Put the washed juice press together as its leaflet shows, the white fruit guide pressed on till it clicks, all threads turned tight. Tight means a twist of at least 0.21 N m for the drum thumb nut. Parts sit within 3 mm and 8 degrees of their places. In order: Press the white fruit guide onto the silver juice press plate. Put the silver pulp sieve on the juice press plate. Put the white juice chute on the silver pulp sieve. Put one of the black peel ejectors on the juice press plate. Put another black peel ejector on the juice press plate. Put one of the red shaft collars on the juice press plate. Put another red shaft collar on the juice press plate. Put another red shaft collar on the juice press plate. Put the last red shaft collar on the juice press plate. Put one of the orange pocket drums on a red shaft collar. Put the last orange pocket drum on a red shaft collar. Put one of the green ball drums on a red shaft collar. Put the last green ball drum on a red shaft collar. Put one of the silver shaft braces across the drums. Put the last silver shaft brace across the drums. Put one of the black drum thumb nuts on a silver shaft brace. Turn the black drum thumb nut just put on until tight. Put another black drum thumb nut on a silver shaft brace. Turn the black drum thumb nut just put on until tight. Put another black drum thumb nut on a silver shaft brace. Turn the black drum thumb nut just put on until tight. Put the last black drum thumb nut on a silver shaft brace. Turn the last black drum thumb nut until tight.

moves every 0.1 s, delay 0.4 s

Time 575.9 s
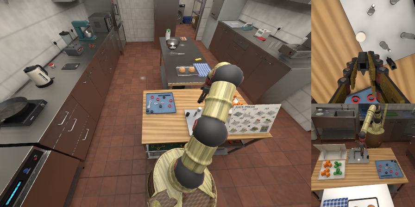C551 R616694413499600499467499406020e576569333

R550502478500488499500
R544509481500490499500
R536518484500492499500
R523526489500495499500
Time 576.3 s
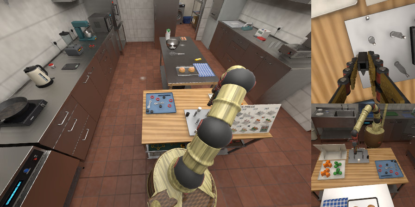C551 R637695404499600499484499401020e587571329

R510532494
R501531498
R498526499
R499515499
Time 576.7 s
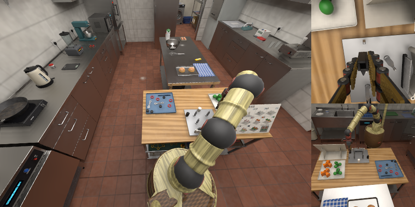C551 R655699397499600499499499400020e596577328

hold
hold
hold
R499498499
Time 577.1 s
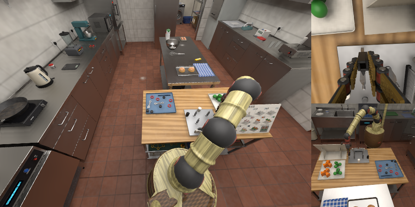C551 R658711396500600499501499400020e600583330

R499499499
R500504500
R500508500501500501500
R500509499
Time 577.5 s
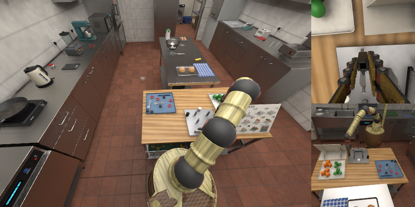C551 R658713396500600500501500400020e600584330

R500506498
R499505498
R498505498
R499503499
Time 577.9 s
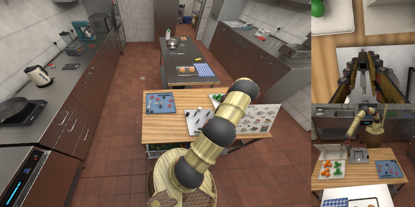C551 R658715396499600500501500400020e601586331

hold
hold
hold
hold
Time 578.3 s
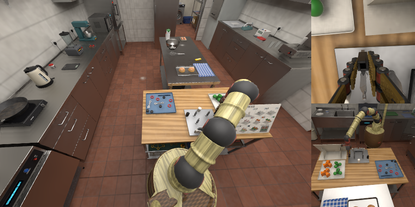C551 R658718396499600500501500400020e602587331

hold
R499506499
R499513499
R499518498
R500516499
R500512498
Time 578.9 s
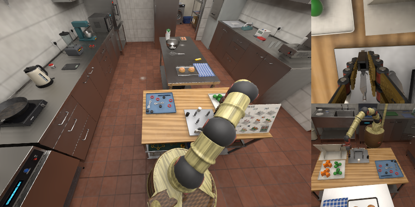C551 R658719396499600500501500400020e602588331

R500507499
R499502499
hold
R499499498
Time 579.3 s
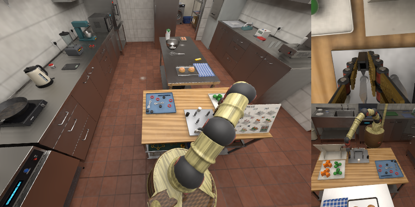C551 R658726396499600500501500400020e603592333

hold
hold
hold
R500498499500500500511
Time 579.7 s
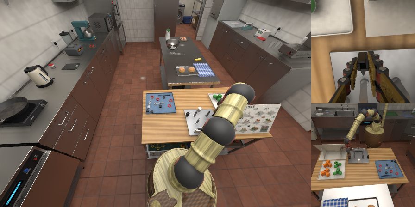C551 R658728396499600500501500400020e603593333

hold
hold
hold
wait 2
R499496498
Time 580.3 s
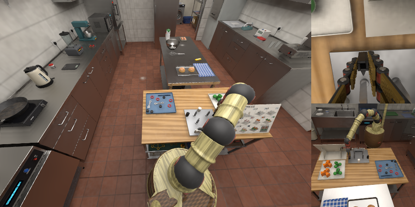C551 R658728396499600500501500400022e603593333

R499485498
R499472498
R500458499
R498454499
R489455502
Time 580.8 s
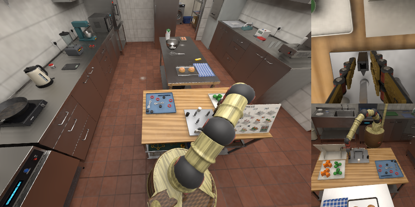C551 R658728396499600500501500400031e603593333

R477462506500501500500
R463473510499503500500
R453484514499504500500
R447493515500504501500
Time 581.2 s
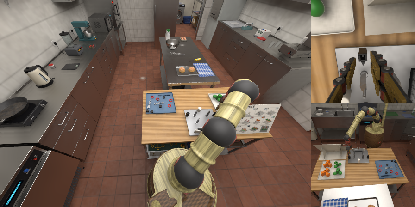C551 R657715396499600500501500400031e601585330

R446496516500504501500
R445498515500504501500
R445498515500504500500
R445498516501504500500
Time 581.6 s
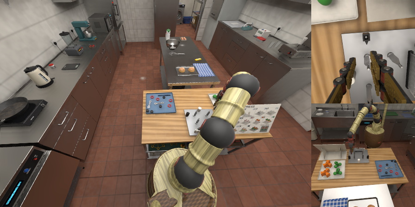C551 R645703400500600500497500400031e592576330

R445498516500504501500
R445498516500504501500
R445499515500504501500
R444499515501504501500
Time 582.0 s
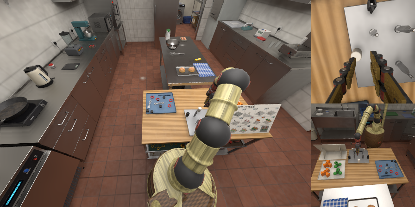C551 R623703407500600500492500400031e581572332

R444498516501504501500
R444497516500504500500
R445498516500504500500
R445499516500504501500
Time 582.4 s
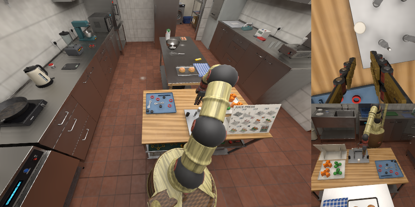C551 R602703414500600500486500401031e570570335

R445499515501504501500
R446499515501504501500
R447500515500504501500
R450505514500504501500
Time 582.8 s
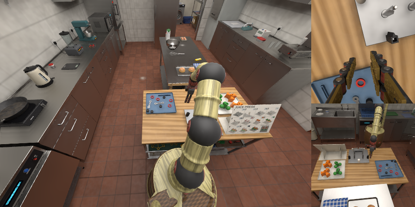C551 R580703420501600500480500402031e560570339

R455511512500504500500
R468520508
R481528505
R492534501501500501500
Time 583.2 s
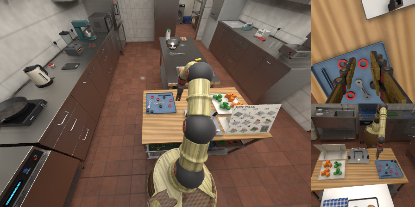C551 R559703427500600500475500403031e550571342

R498536499
R500535498
R500534499
R499528499
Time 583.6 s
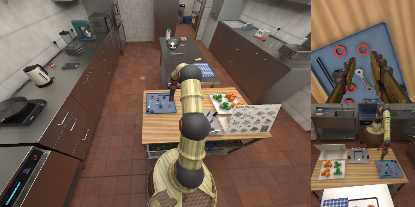C552 R545711431501600499471499404031e543578347

R500521498
R500509499
R500502498
hold
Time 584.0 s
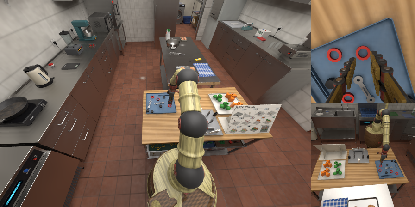C552 R544726431500600500471500404031e543586352

hold
hold
R500498499500500500522
hold
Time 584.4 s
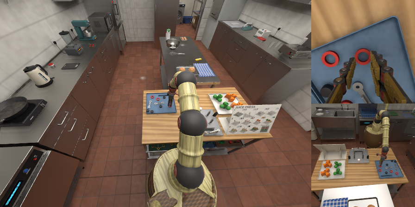C552 R544732431500600500471500404031e543590354

hold
hold
hold
hold
hold
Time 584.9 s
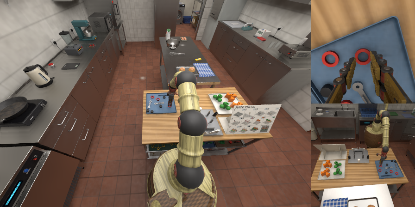C552 R544732431500600500471500404032e543590354

hold
R499500499
R499504499
R499508499500501500500
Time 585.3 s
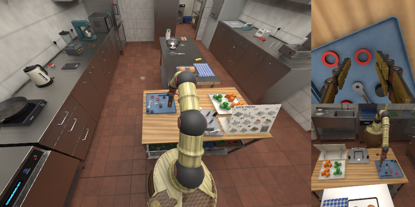C552 R544732431500600500471500404053e543590354

R499511498
R499512498
R500512498
R500508499
hold
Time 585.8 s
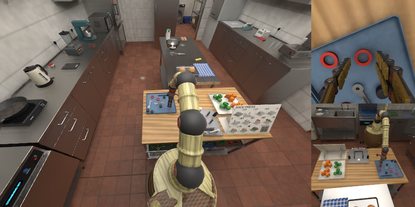C552 R544735431500600500471500404053e543591355

hold
hold
hold
R499499499500500500460
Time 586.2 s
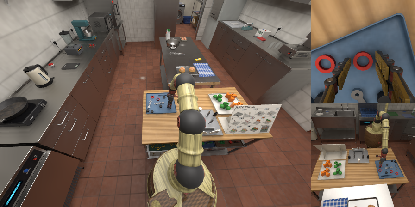C552 R544740431500600499470499404053e543595356

R499499499500500500460
R500498499500500500460
Re499500505
R500498498
R499499498500500500460
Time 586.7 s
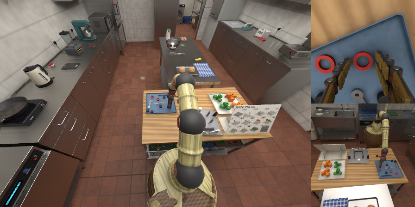C552 R544740431500600500470500404053e543595357

R499498499501500500460
R499497499501500500490
R500497499500500500490
R500498499500500500490
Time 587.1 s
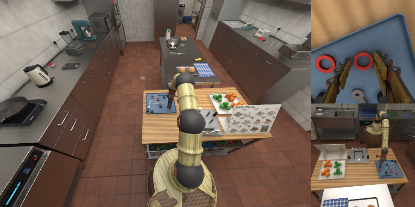C552 R544740431500600499470499404045e543595357

R500496499
R500487498
R500475499
R500468499
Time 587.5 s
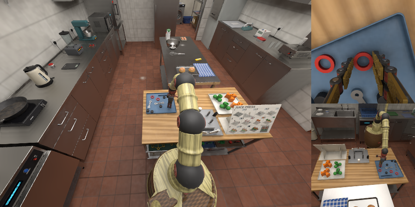C552 R544740431500600500470500404040e543595357

R499466498
R499466498
R500465499
R501466497
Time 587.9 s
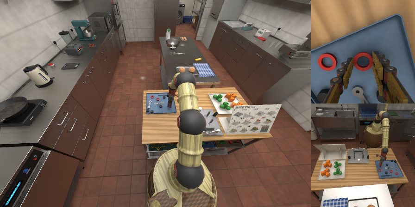C552 R544736431500600500470500404040e543591355

R503466497
R512468491
R523473485
R533479479
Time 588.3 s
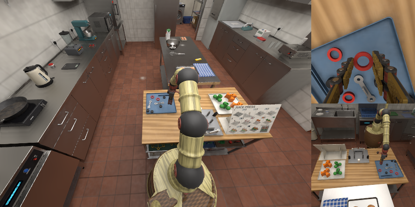C552 R544723431500600500470500404040e543583351

R539484476499501500500
R544488473
R547491471
R548492470500501499500
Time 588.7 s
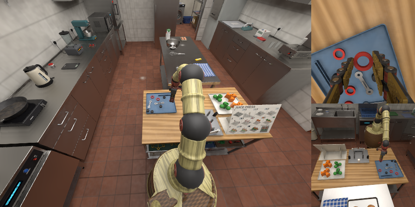C552 R549711428500600500470500404040e546575345

R548492470
R548492470499501499500
R548492470
R547493471499501500500
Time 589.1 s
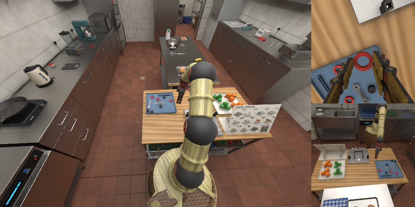C552 R566706419499600500470500405040e554568339

R545496471
R542500474500501499500
R536504478
R524509484
